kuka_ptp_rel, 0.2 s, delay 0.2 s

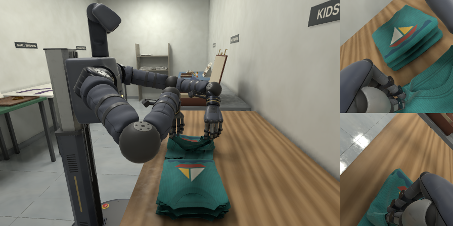R joints 58 59 -67 138 76 -63 -5, 346 -110 93, 3 -3 -100, 21 98 -3, 0, tips 16 40 126, 21 53 126, 5 49 126, -13 47 122, -28 49 109. L joints 77 3 -81 67 105 -65 -48, 500 -149 92, -6 -4 -100, 26 96 -6, 0, tips 14 -42 125, 22 -52 126, 2 -51 126, -13 -47 122, -28 -49 109. Torso joints 643. Base. Camera 261 -907 443, 9 95 -29, 99 -10 -2

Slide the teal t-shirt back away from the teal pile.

R: PTP_REL {A1 3.16, A2 -3.46, A3 -1.51, A4 -1.02, A5 -0.16, A6 -1.37, A7 3.08}
L: PTP_REL {A1 0.15, A2 2.30, A3 1.07, A4 1.52, A5 0.82, A6 -0.76, A7 -0.09}
SET_torso({t1 -1.0})
